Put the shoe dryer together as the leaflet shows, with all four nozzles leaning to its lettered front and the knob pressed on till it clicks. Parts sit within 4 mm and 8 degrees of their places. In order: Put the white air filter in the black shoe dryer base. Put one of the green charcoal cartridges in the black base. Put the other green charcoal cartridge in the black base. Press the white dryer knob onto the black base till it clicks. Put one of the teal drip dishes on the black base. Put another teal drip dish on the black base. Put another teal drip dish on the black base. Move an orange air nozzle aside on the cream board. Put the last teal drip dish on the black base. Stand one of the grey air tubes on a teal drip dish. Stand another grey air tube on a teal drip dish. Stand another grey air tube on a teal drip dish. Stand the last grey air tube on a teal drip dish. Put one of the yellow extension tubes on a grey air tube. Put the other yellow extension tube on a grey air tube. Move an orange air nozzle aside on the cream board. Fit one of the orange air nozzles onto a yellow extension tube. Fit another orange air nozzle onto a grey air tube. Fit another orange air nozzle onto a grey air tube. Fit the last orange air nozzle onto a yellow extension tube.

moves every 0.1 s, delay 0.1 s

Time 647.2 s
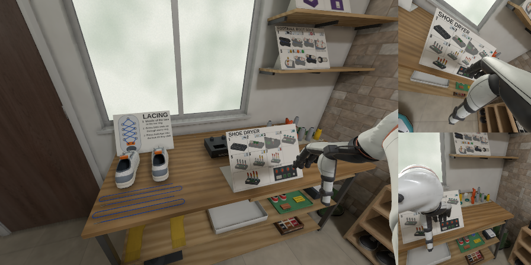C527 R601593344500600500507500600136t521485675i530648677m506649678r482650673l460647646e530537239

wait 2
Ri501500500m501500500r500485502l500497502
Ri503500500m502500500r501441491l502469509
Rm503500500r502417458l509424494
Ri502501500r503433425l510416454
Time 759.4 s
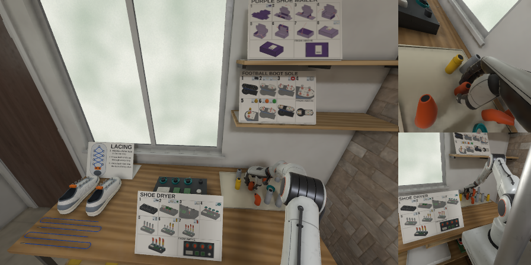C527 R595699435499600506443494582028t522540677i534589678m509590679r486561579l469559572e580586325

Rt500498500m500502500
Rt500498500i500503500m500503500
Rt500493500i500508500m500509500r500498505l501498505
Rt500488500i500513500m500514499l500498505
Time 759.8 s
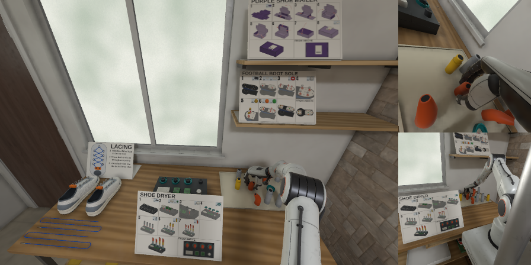C527 R595699435499600506443494582038t522536677i534594678m509595679r486560581l469559573e580586325

R500492497t500486500i500516500m500516499r500498509l501497508
R499480494t500492500r500498507l500499505
R500466490m500504500r500500505l500500504
R501457486r500500503l501500502
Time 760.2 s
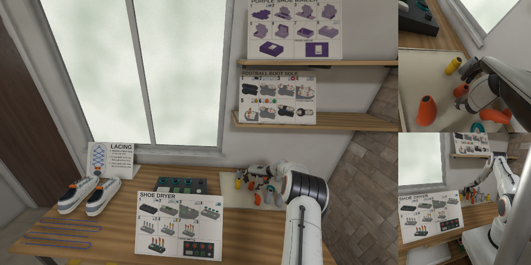C527 R595691433499600507443494582066t522523677i534610678m509610678r486558590l469556581e579580322

R503458487499503501500r500500503l501499503
R505466490499508501500l501500502
R507476493499513501500r500499502l500500502
R510482496498518501500
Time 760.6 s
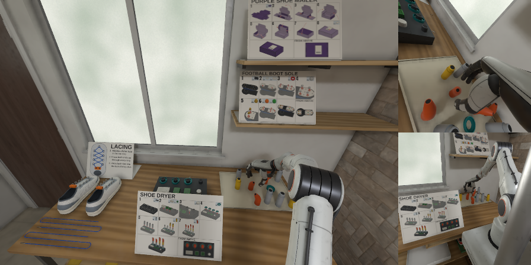C527 R597678429499600507450493586066t522523677i534610678m509610678r486558593l470556584e577571316

R513486498498522501500
R515490500499524501500
R516494501499524501500
R517497502498525500500
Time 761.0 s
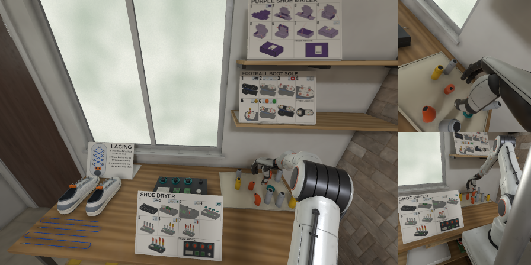C527 R604673429497600505487495599066t522523677i534610678m509610678r486557594l469556585e574563311

R517499502498524499500
R515500503499522499500
R514500503499520499500
R513500503499519499500
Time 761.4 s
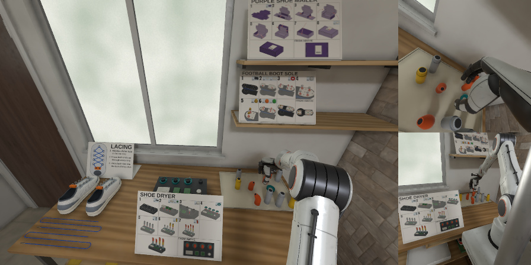C527 R610673430498600503517498599066t522523677i534610678m509610678r486557594l469556585e572562311

R513500503500518499500
R512500503499518499500
R512500503499518499500
R513500503499518499500
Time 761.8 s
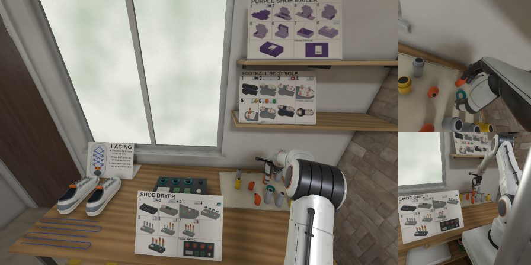C527 R616673431497600502543499590066t522523677i534610678m509610678r486557594l469556585e571563312

R515500503499520499500
R516501503498523499500
R517502503498524498500
R518502504499523498500
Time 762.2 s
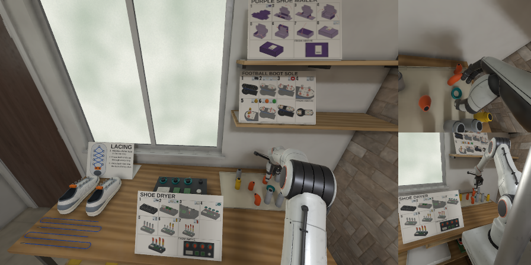C527 R623674433498600501573501569066t522523677i534610678m509610678r486557594l469556585e570568317

R518506503499519498500
R517511503498514498500
R513515503499508499500
R507518501500504499500
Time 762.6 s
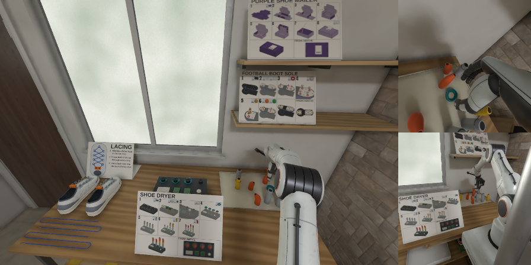C527 R630677434498600500586501552066t522523677i534610678m509610678r486557594l469556585e571574321

R502515499
hold
R500500500
hold
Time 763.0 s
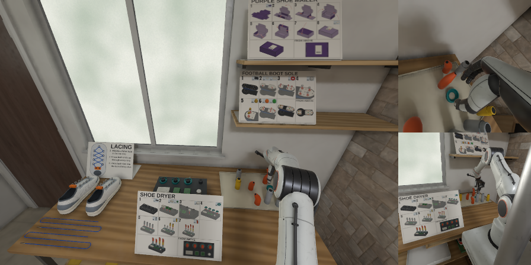C527 R631682435499600500587501550066t522523677i534610678m509610678r486557594l469556585e572578324

hold
hold
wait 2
R499507499
R498517499
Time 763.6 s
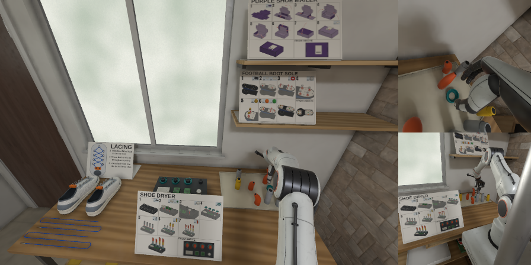C527 R631683435499600500587501550066t522523677i534610678m509610678r486557594l469556585e572578324

R498527499500500499500
R499530500
R499531499
R500528499500500500500
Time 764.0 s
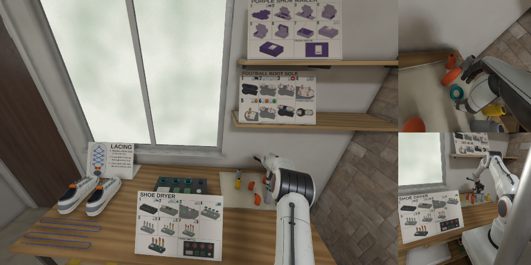C527 R631695435500600500587500550066t522523677i534610678m509610678r486557594l469556585e572583326

R500520499
R500514499
R500506499
hold
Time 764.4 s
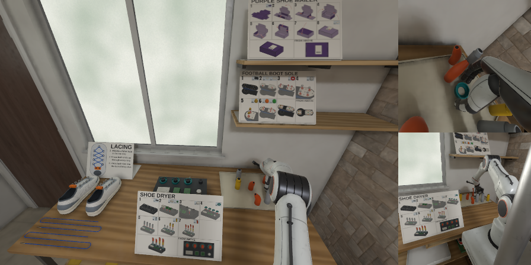C527 R631703435500600500587500550066t522523677i534610678m509610678r486557594l469556585e573588329

hold
Rt500503500i500497500m500497500
Rt500505500i500494500m500495500
Rm500495500
Rt500506500i500494500m500495500
Ri500494500m500495500
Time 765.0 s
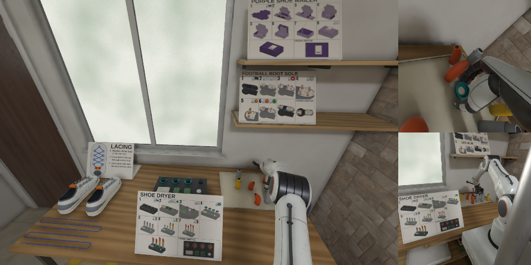C527 R631703435500600500587500550060t522524677i534605678m509605678r486557594l469556585e573588329

Rt500506500i500494500m500495500
Rt500506500i500494500m500495500
Rt500507500i500493500m500495500
Rt500503499i500493499m500500499
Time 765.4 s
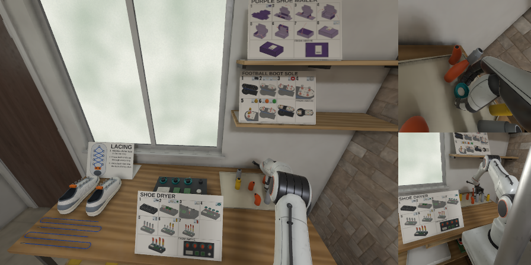C527 R631703435499600500587501550052t522526677i534598678m509600678r486557594l469556585e573588329

Rt500506499i499498499m500498499
Rt500512498i499497499m500496499r500500498l501500498
Rt501517498i499495499m499494499r500500496l501501496
R500498499t501518497r500500496
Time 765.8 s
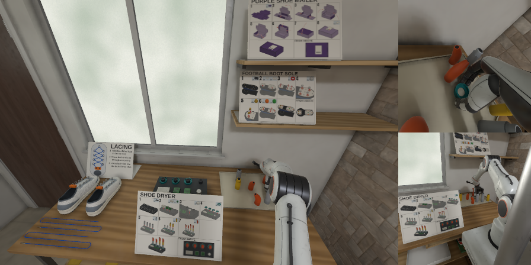C527 R631703435499600500587501550050t521526677i534596678m509598678r486557593l470556584e573588329

R500488499i499493498m500494498r500500496l501501496
R500473500m500493498r500500496l501501497
R498457500r500500496l500501497
R494449499r500501496l500501497
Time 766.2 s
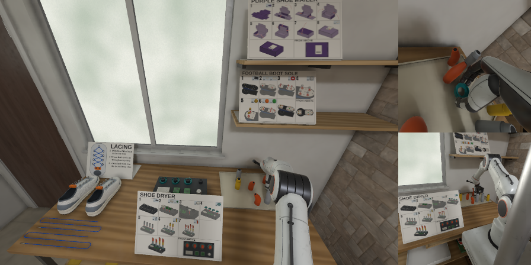C527 R631696435500600500587500550048t522529677i534597678m509599678r486557587l470557578e572583326

R484452499500499500500
R473458500r500501496l500501497
R459468499499498500500
R448476500r499501497l500501497
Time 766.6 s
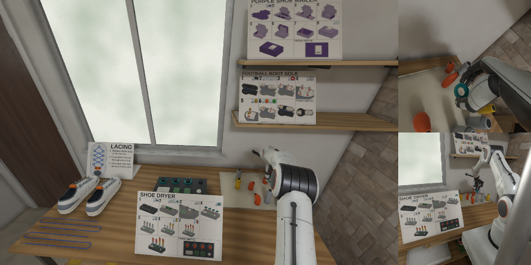C527 R623676435500600501586499551048t521529677i534597678m509599678r486558583l470559575e566571321

R441484500499497501500
R438488500499496501500m500492497r499502498
R437490500499496501500
R435492500499497501500
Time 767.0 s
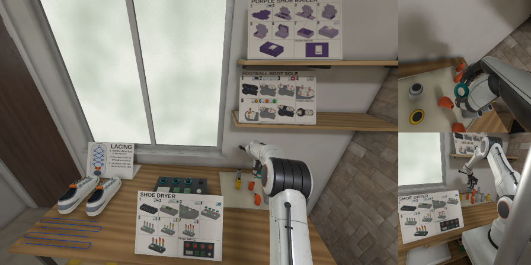C527 R597670435500600501584499555047t521529677i534596678m509598678r486559580l469560573e555564318

R437494500499497501500
R436496500499496501500
R437499500499496501500
R437502500499497501500
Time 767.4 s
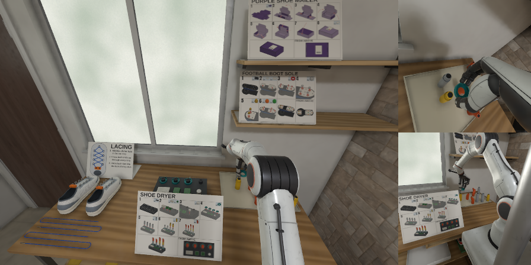C527 R573668436500600500581500558047t521528677i534596678m509598678r486560580l469560572e547562317

R437504500500497501500
R437506500500496501500
R439509500499496501500
R439511501499497501500
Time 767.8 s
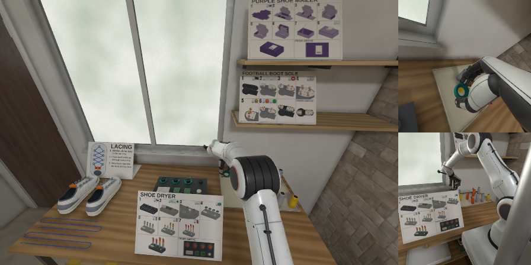C527 R546669436500600500578500562047t521528677i534596678m509598678r486560580l469560572e536563317

R439512500500497501500
R442512500500497501500
R449511500
R458511500500498501500
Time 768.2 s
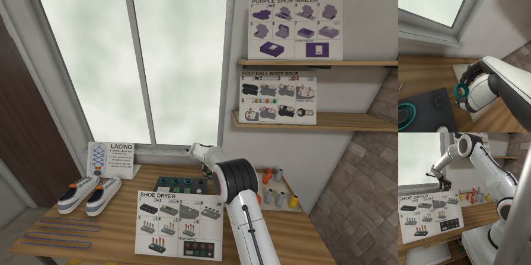C527 R516675436500600499575500566047t521528677i534596678m509598678r486560580l469560572e523570320

R473511500
R485511499
R494506499
hold
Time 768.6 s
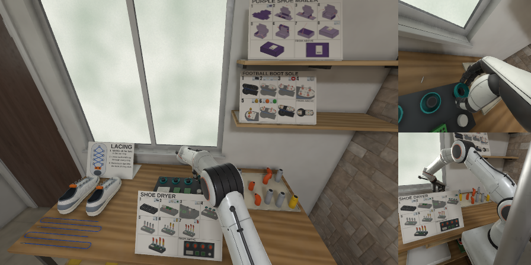C527 R506681436500600499574500567047t521528677i534596678m509598678r486560580l469560572e519575322

Rt500515498i499493499r500502499
hold
hold
hold
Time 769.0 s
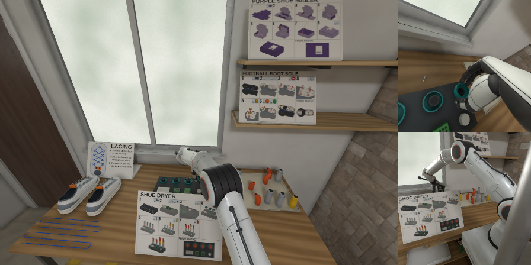C527 R505681436500600499574501567048t521528677i534596678m509598678r486561579l469560572e519574322

R502499499
hold
hold
R501498499
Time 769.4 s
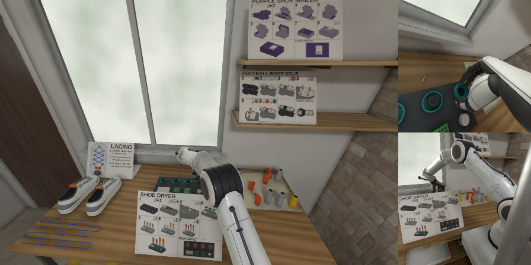C527 R506680436500600499574501567048t521528677i534596678m509598678r486561579l469560572e519574322

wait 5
R502500500
R502502500501500500500
R502503500
R502504500
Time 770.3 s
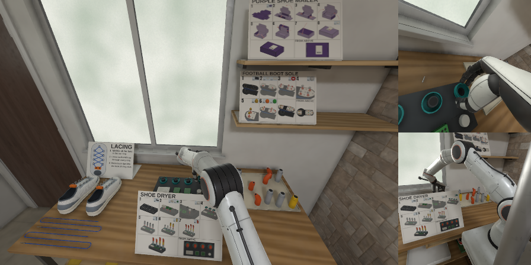C527 R506681437500600500574500567048t521528677i534596678m509598678r486561579l469560572e519574322

R502504500
R501504499
R501504499
R501504499
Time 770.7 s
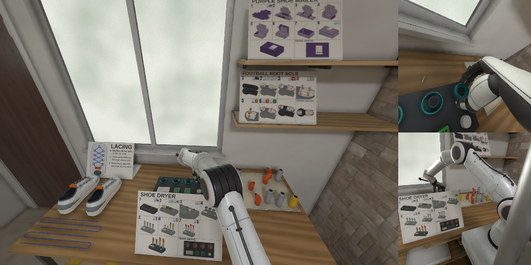C527 R506684437500600500574500567048t521528677i534596678m509598678r486561579l469560572e519576323

R501504499
R501504499
R501505499
R501505499
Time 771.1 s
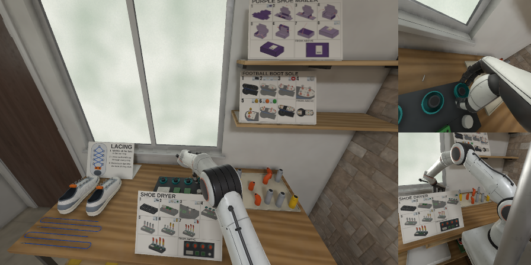C527 R506686437500600500574500567048t521528677i534596678m509598678r486561579l469560572e519577323

R501504499
R501503499
R501504499
R501505499
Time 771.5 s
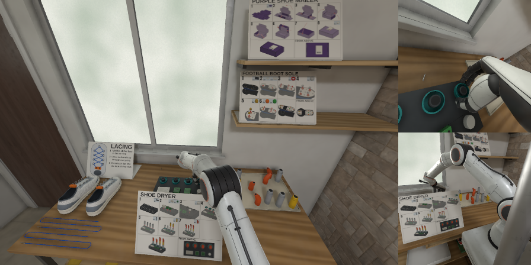C527 R506689437500600500574500567048t521528677i534596678m509598678r486561579l469560572e518578324

R501503499
hold
hold
Rt501508499i500497499m500496499
Rt499500500i500499500m500499500
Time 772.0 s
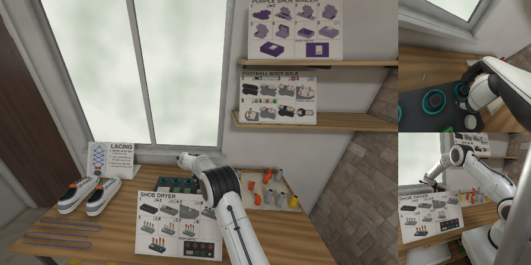C527 R506689437499600500574500567048t521528677i534596678m509598678r486561579l469560572e518578324

Rt500499500i500501500m500501500
Rt500499500i500502500m500502500
Rt500498500i500503500m500502500
R501498499t500498500i500503500m500503500
R505491498t500493500i500511500m500508500r500498505l501497503
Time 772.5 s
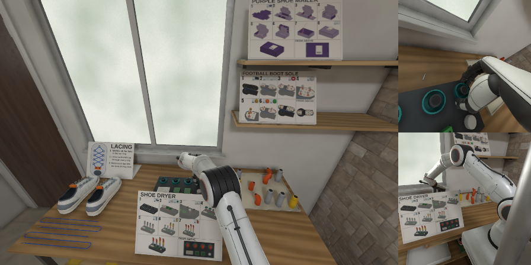C527 R506689437499600500574500567052t521526677i534598678m509600678r486561579l469560572e518578324

R511482496501499500500i500511500m500509500l501496505
R523477493501497500500t501498500r500497509l501497508
R535478490500495500500t501502500r500499506
R547479487499492501500r500500505l501499504
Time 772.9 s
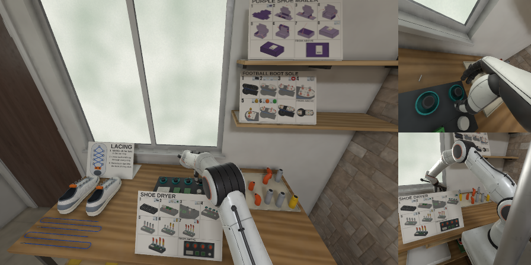C527 R513683435500600501572499569068t521520677i534610678m509610678r486558587l470555579e524569320

R552479485499489501500r500500503l500500503
R556479484500487500500r500500503
R557480483500485500500r500500503l500500502
R556482483500485500500r500499502l501500502
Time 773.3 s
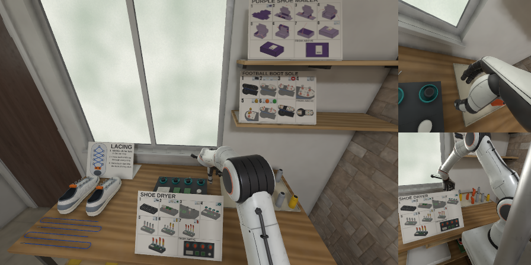C527 R533675430499600500561500579067t522522677i534610678m509610678r486558591l469555583e534558312

R557484484500486500500
R553488485500488500500r500499501
R548490486500489500500
R542493488500490500500
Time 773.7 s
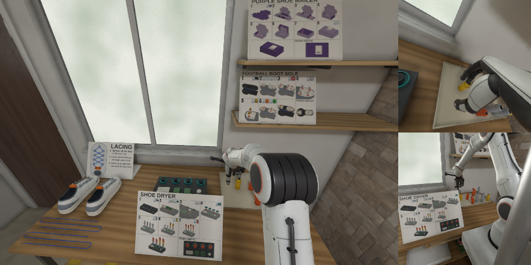C527 R556669424499600500542500591067t522522677i534610678m509610678r486557594l470555585e546550303

R538495489500491499500
R534497490500492499500
R531498490500492500500
R532499490500492500500
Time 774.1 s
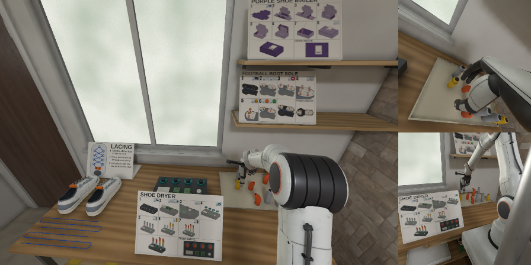C527 R574667419500600500527500596067t522522677i534610678m509610678r486557594l470555585e555548299

R533500490500492500500
R533501490500492500500
R534501490500492500500
R540503488499491500500
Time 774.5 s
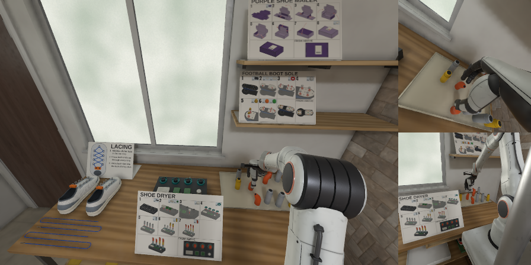C527 R588667415500600500515500599067t522522677i534610678m509610678r486557594l470555585e561549298

R545504486499490500500
R545504487500491500500
R539505488501494500500
R529507491500497500500
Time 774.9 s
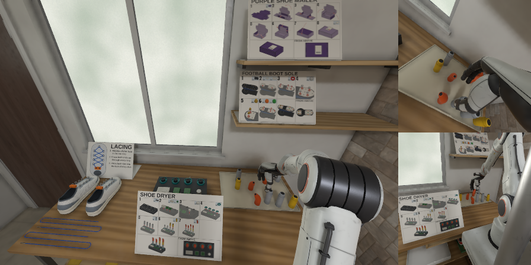C527 R605669411499600499503501600067t522522677i534610678m509610678r486557594l470555585e568551299

R519510493
R508507497
hold
hold
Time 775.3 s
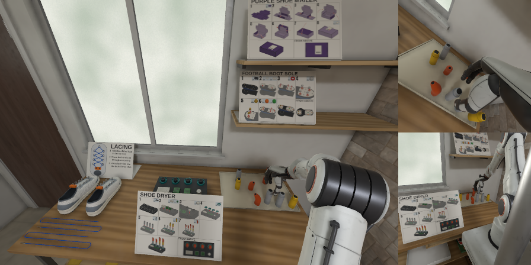C527 R614673408499600499500501600067t522522677i534610678m509610678r486557594l470555585e574554300

hold
R500499499
R500499499500499500500
R499502499t500505500i500495500m500496500
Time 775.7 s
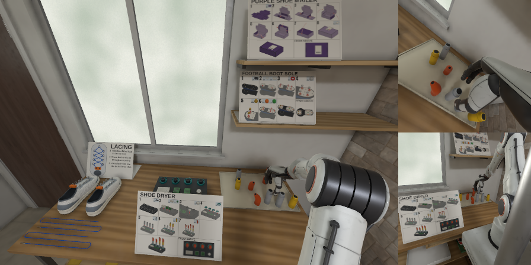C527 R614673408499600499500501600067t522522677i534610678m509610678r486557594l470555585e574554300

R499510499t500510500i500494500m500490500
R498518499t500506500i500494500m500495500
R499525499t500505500i500493500m500495500
R499525499t500503499i499497500
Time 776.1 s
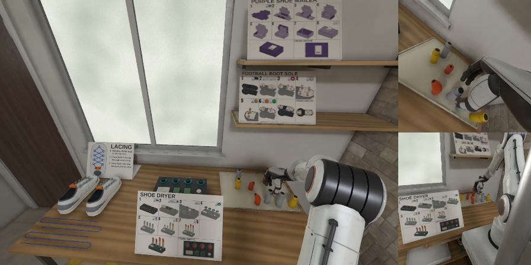C527 R613678408499600499499501600052t522530677i534604678m509603678r486557594l470555585e575557303

R500520499501501499500t500501500i500498500m500499500
R500513499t500502499i500498499m500499499
R499506499t500506499i500495499m500497499r500501498l500501498
Rt500501500i500499500m500499500r499500500l500501500
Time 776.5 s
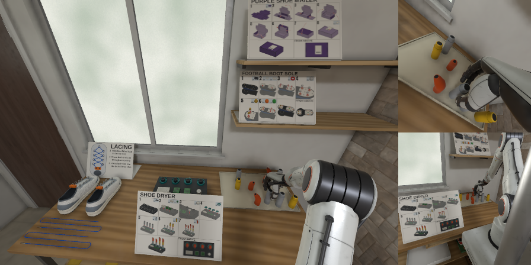C527 R613687408500600499500501600046t522533677i534599678m509601677r486557594l470555585e576559305

hold
Rr500500501l500500501
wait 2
R499499499
R498499499
hold
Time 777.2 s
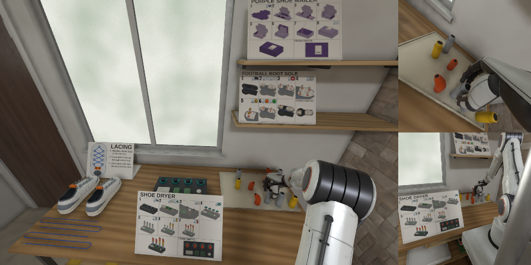C527 R613687408500600499500501600045t522533677i534599678m509600678r486557594l470556585e576559305

hold
Rt500502500i500499500m500499500
Rt500506500i500495500m500495500
hold
Rt500505500i500495500m500495500
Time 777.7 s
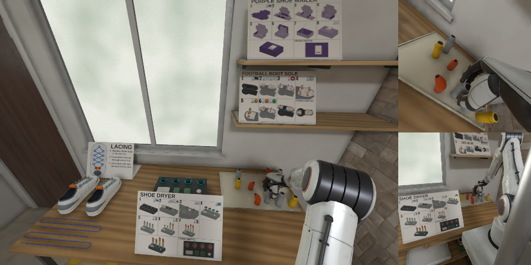C527 R613687408500600499500501600041t522535677i534597678m509598678r486557594l470556585e576559305

Rt500505500i500495500m500495500
Rt499505500i500495500m500495500
Rt499500500i500494500m501500500
Ri500498500m500501500
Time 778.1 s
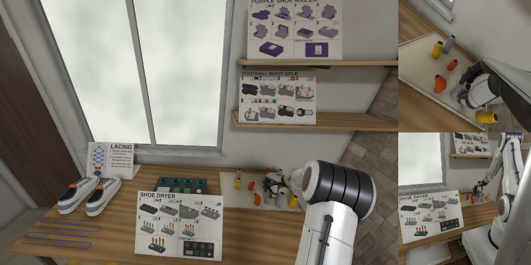C527 R613687408500600499500501600029t522540677i534590678m509592678r486557594l470556585e576559305

Rt500507498i499498499m500497499r500500499l501500499
Rt501514496i499497498m499494498r500500496l501500496
Rt502512498
R500489499t501511498i499495499r500500496l501501496
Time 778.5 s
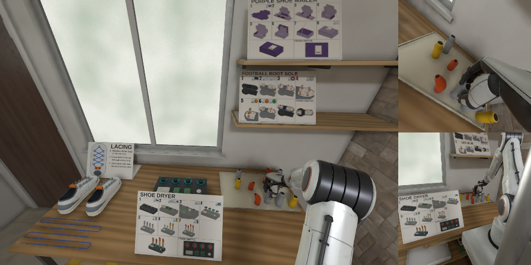C527 R613687408500600499500501600028t521542676i534590678m509592678r486557591l470556582e576559305

R500475499t501511498i499494499m500494498r500500496l501501496
R498459500t501512497r500500496
R494449500t501513497i499493498m500493498r500501496l500501497
R484449502t501515496m500492497r500501496l500501497
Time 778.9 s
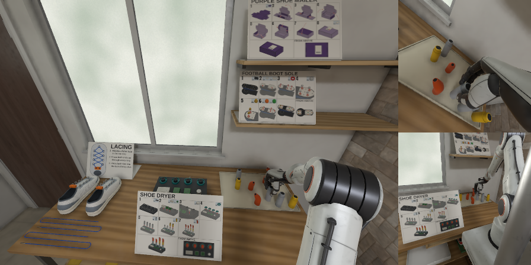C527 R613677408500600500500500600027t522542677i534590678m509592678r486557587l470557578e574555301

R473456504499499500500i499492498r500501496l500501497
R459469507r499501496l500501497
R447480509499498501500l500501497
R438486511500497501500i499493498r499502498
